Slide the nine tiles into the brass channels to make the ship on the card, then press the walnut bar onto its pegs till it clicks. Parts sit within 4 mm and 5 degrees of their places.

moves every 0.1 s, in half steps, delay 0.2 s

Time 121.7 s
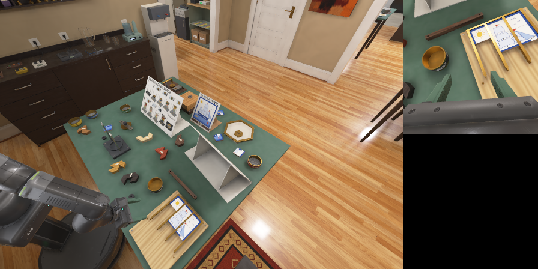C547 R423701322551577539546514413075e348570310

R391490568501516510500
R392492569500514508500
R395494572498510507500
R396496576497504508500
R400496581493496507500
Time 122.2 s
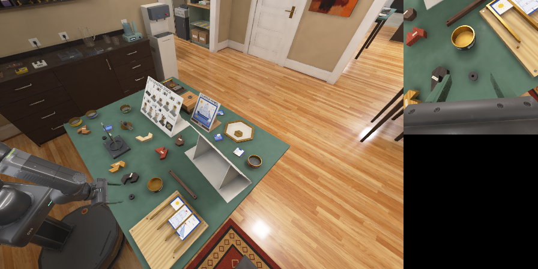C547 R394698340550580532530519406075e333560322

R404498588489486502500
R407502591485474498500
R409502590483466496500
R414502587485464495500
R420500584485464492500e451498562
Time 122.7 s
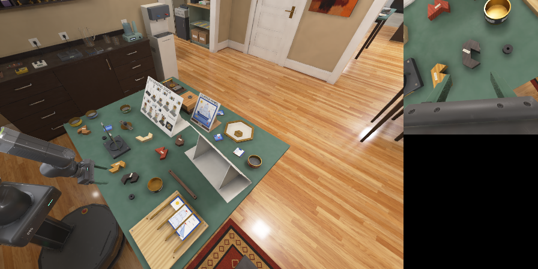C547 R368698363545585528541509409075e320556337

R421500586488464490500
R416500591489464488500
R417502596489470488500
R425502602493480490500
R435504606500490492500
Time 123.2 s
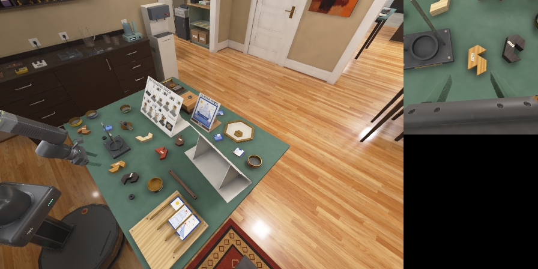C547 R346698388543585531568492427075e306556354

R440508609503498494500
R444510614504504496500
R450510614506508497500
R454512616507512499500
R457512616508516500500
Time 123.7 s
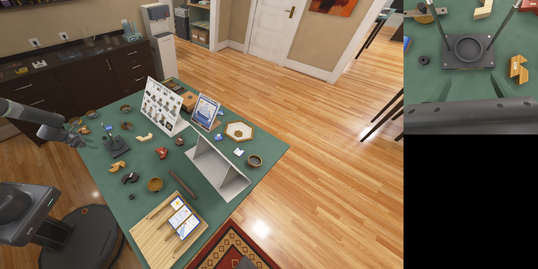C547 R329700418547582532570487430075e296563372

R460514616507518502500
R460514616508520503500
R461514614510520505500
R463514613510522507500
R469512596510518507500
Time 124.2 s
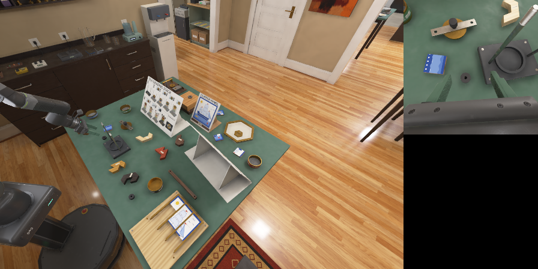C547 R318704450552580529557492418075e289575389

R476510574507514507500
R487504542504508504500
R497500514
hold
hold
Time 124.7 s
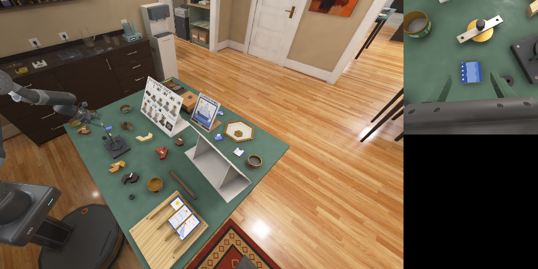C547 R312707470552581526546499411075e287584398

R501500499
hold
hold
R503500494
hold
hold
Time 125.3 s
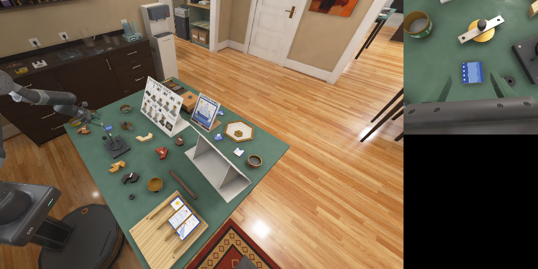C547 R312707470552581527546499411075e287584398

hold
R518528505
R531556513
R531562513
R521550508
R514542503
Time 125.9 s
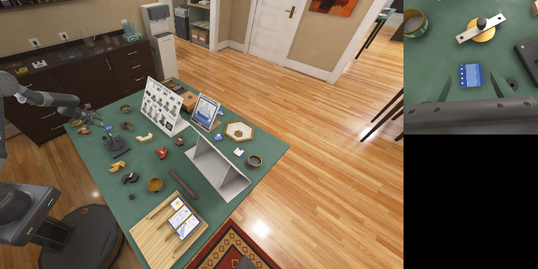C547 R316715472552582526546499411075e290591403

R510538502
R504522502
R501506499
hold
hold
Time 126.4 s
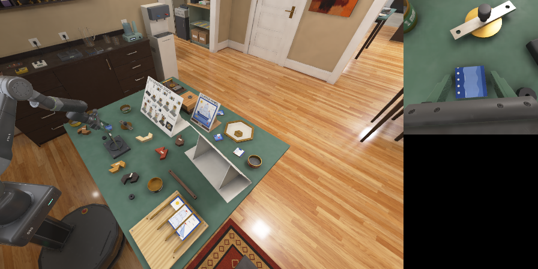C547 R319725473552581527546499411075e292597406

hold
hold
hold
R500498497
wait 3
R501498499501500501476
hold
hold
R499498499
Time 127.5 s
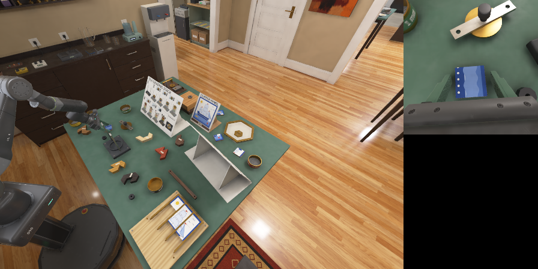C547 R319724473551582527546500411075e292597406

hold
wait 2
R501498499500500500492
R500480497
R502446496
R498422480501504499500
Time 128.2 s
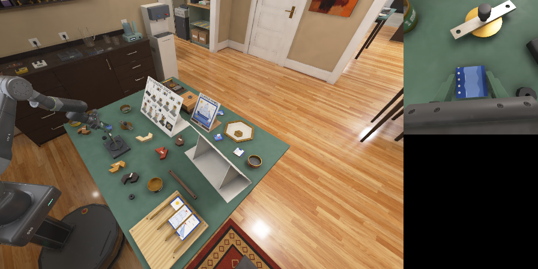C547 R319724473551582527546500411057e292596406

R492416456500508500500
R486426426500512500500
R486440399500518500500
R495456382500522500500
R515470375500524500500
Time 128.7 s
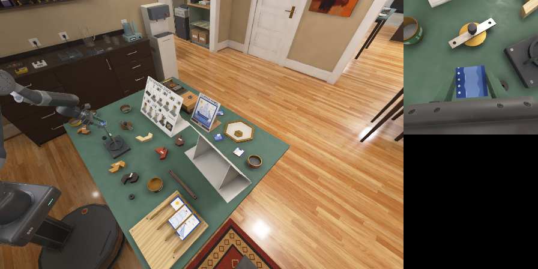C547 R316705461553581524540501408057e288577392

R535480375499524501500
R549486376497522500500
R560490379499522499500
R566494382500524500500
R568496385500524500500
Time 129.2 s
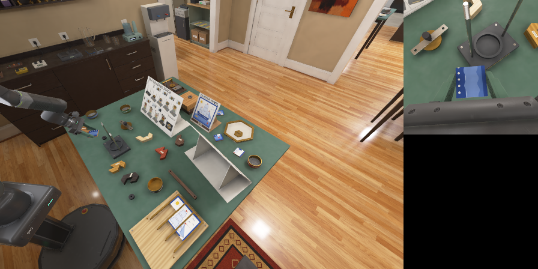C547 R323698429557581513521501402057e292565377

R573498387499522499500
R574500388497520500500
R575500390499522501500
R579500391500522500500
R579502394499522499500
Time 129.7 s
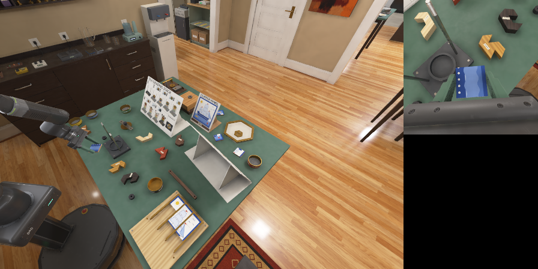C547 R342698398558582501501500400057e303560365

R581502396499522499500
R583502399499522499500
R586504399500520500500
R588504400500520500500
R589504402499522499500
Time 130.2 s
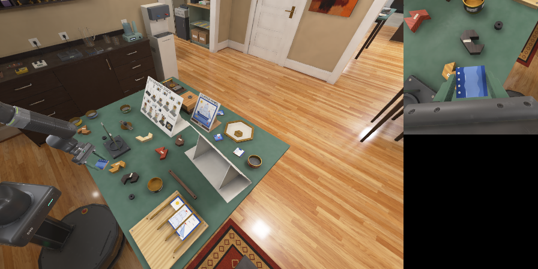C547 R363698370557582489481500402057e318559352

R589504405499522499500
R592504405499520499500
R593504406499520499500
R593506409501522499500
R594506410501522499500
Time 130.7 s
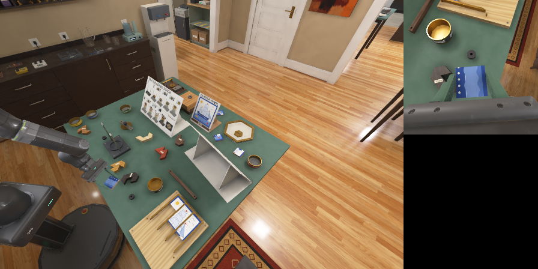C547 R387700344553582478462500407057e333562338

R594506410499520499500
R594504410499520499500
R594504410500520500500
R593506412500520500500
R591506413499520499500
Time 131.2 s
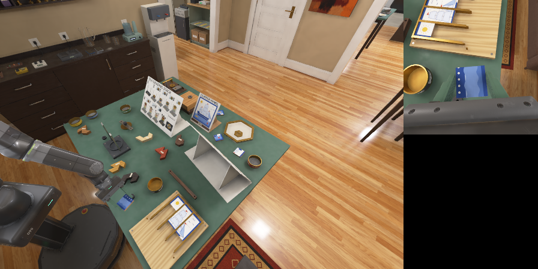C547 R413702320548582468445500417057e347570323

R590504415500520497500
R580502424500518497500
R563502442499514499500
R538500465500510500500
R513500485
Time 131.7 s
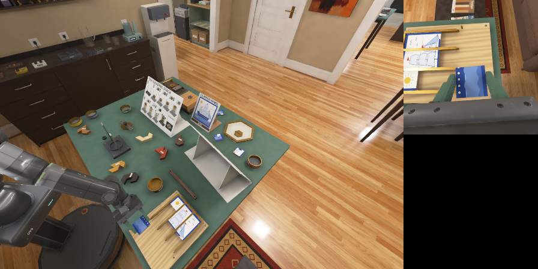C547 R436704297542582460430500428057e358580311

hold
R499498501
hold
R507514493
R522540483499498499500
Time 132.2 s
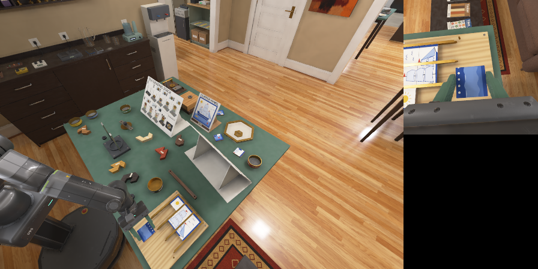C547 R439704294540582459428500430057e359581310

R529558476
R525556477
R516546485
R509538492
R502526496499500499510
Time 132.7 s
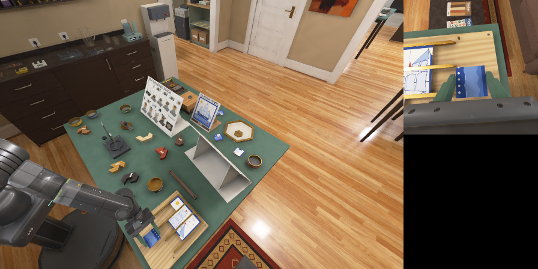C547 R446717289541581459429500430057e368592307

R499510499499500499509
hold
R499500501
hold
hold
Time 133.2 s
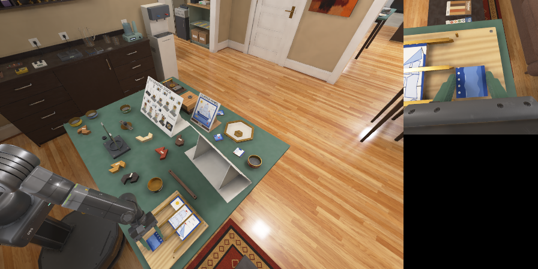C547 R446721288541581458429500430066e369595307

R497488500
R497472500
R493466495
R485472487
R474482475500500500460
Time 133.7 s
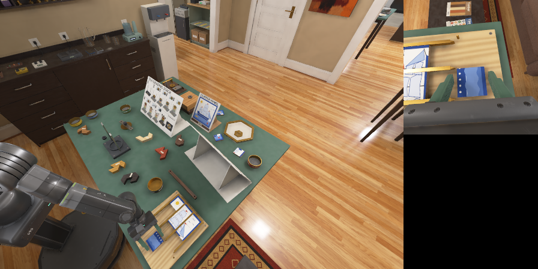C547 R446717288541581458429500430066e367592307

R463490466500500500460
R462498464500500500460
R466506469
R477506478500500500477
hold
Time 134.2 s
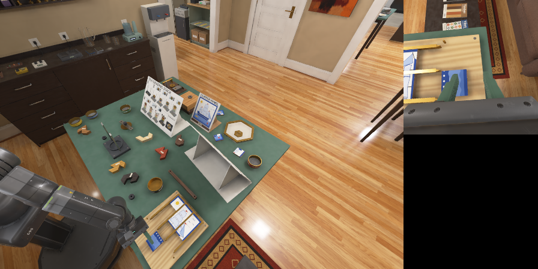C547 R438715280542581458429500429027e363587302

hold
R499500501500500500492
hold
R497502500
R499514499
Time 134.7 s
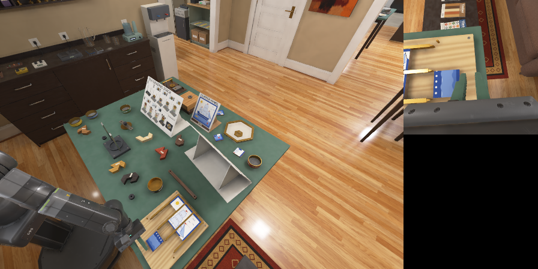C547 R436716279541581459429500429016e363587301

R500526500
R499520501
hold
hold
hold
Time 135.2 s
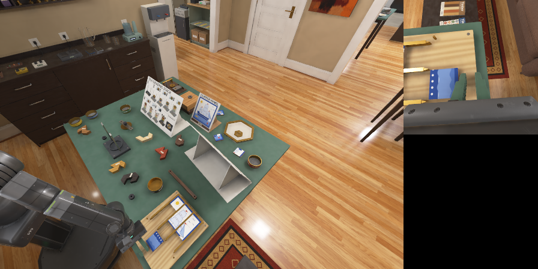C547 R436720279541581459429500429016e365590301

hold
hold
hold
R497498503
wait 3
R508500509
R518500519
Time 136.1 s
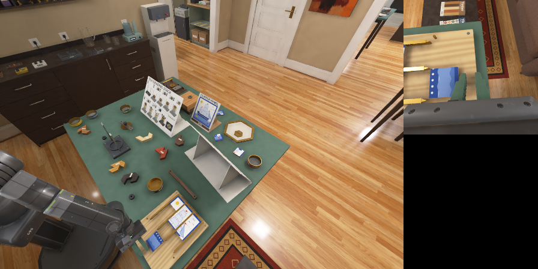C547 R436720279541581459429500429016e365590301

R522500524
R522498524500500500500
R524498526
R528498531
R528498531
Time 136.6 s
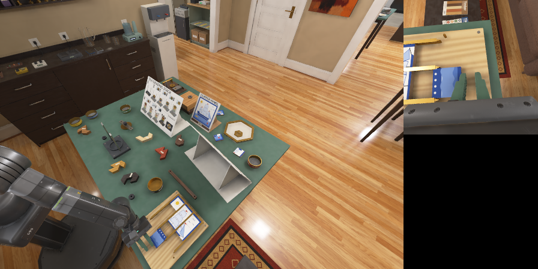C547 R442720285541581459429500430016e368592305

R526498528
R520498522
R512498516
R507498510
hold
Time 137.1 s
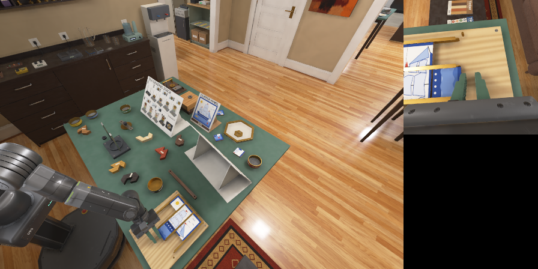C547 R449720291541581458429500430016e370595309

hold
R493472493
R482444487
R467422500500496500500
R459418527500490500540
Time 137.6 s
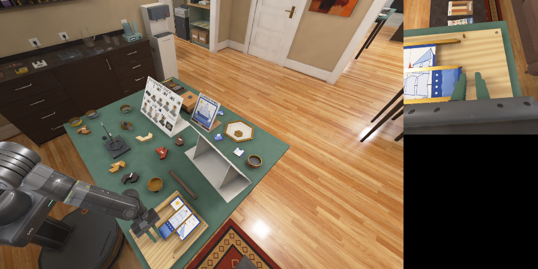C547 R448714290541581458429500430016e367591308

R452434569500482500540
R446456601500476500540
R444466617499472499540
R444466619499472499540
R443466618500474500522
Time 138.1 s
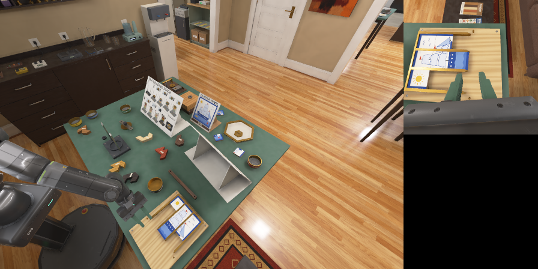C547 R435699310548581466443500418053e353574317

R443466618500474500500
R443468618500474500500
R444468619500472500500
R443468618500472500500
R443466618501474499500
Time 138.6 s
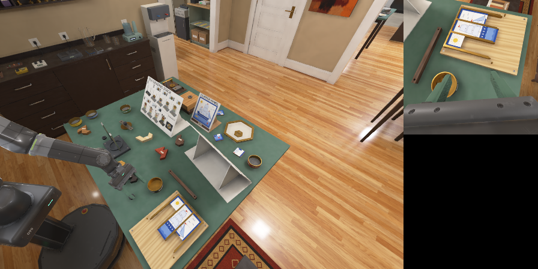C547 R420690343556580479465499406075e339565331

R443466618501474499500
R443466618500472500500
R441466616500472500500
R443466618503472500500
R441468619503472500500
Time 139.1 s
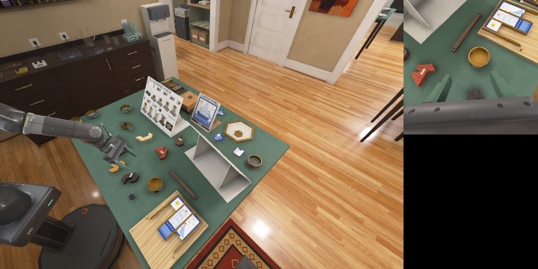C547 R405681375560579493490499401075e326560342

R443466618500474500500
R441466616500474500500
R443466618501472499500
R441466616501472499500
R441466616501472499500
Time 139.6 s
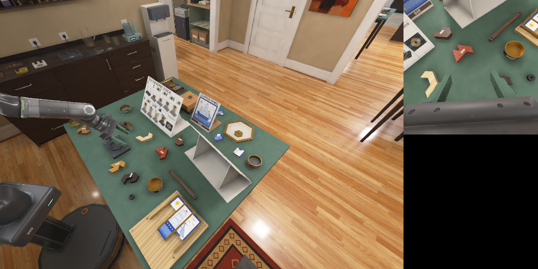C547 R390672408561579509515499401075e316558350

R441466616501474499500
R444468611501474501500
R454474592501478501500
R468480565501484499500
R482488533
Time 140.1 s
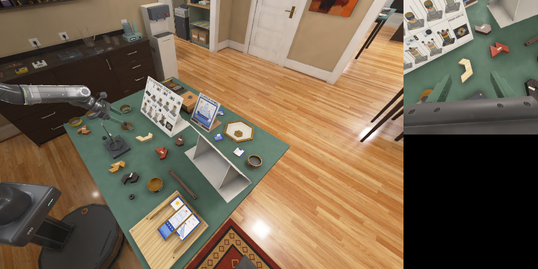C547 R376664438557579523538499407075e310559358

R493496510
R499500499501498501500
hold
R500498497
R500498497
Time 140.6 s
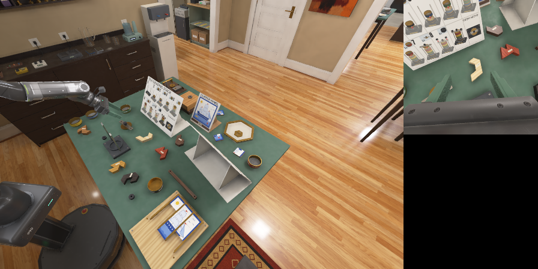C547 R374663443556579525542500409075e310560360

B498501499
B493502497
B488504494
B483506491
B478508489
B474509487
